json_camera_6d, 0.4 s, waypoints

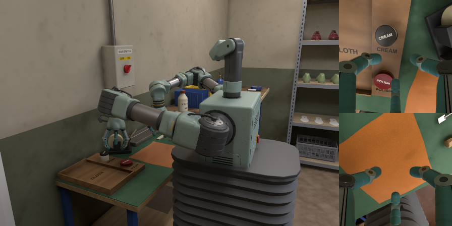R -43 107 1357, 8 95 30, 100 -8 1, 58, tips 0 -37 147, 32 19 146, -32 19 146. L -263 158 1238, -9 96 25, -17 -27 95, 58, tips 0 37 146, 32 -18 147, -32 -18 146. Base. Camera 571, -1 -96 -27
{"right": {"position": [-0.043, 0.107, 1.357], "rotation": [-0.031, -0.300, 0.953, 0.997, -0.083, 0.006], "gripper": 0.058, "thumb": [0.000, -0.037, 0.147], "index": [0.032, 0.019, 0.146], "middle": [-0.032, 0.019, 0.146]}, "left": {"position": [-0.263, 0.158, 1.238], "rotation": [-0.981, -0.042, -0.187, -0.170, -0.266, 0.949], "gripper": 0.058, "thumb": [0.000, 0.037, 0.146], "index": [0.032, -0.018, 0.147], "middle": [-0.032, -0.018, 0.146]}, "base": [0.000, 0.000, 0.000]}

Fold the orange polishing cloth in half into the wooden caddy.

{"right": {"position": [0.011, 0.108, 1.449], "rotation": [-0.019, -0.357, 0.934, 0.983, -0.179, -0.049], "gripper": 0.058, "thumb": [0.000, -0.037, 0.147], "index": [0.032, 0.019, 0.146], "middle": [-0.032, 0.019, 0.146]}, "left": {"position": [-0.110, 0.167, 1.243], "rotation": [-0.869, 0.052, -0.492, -0.494, -0.052, 0.868], "gripper": 0.058, "thumb": [0.000, 0.037, 0.146], "index": [0.032, -0.018, 0.147], "middle": [-0.032, -0.018, 0.146]}, "base": [0.000, 0.000, 0.000]}
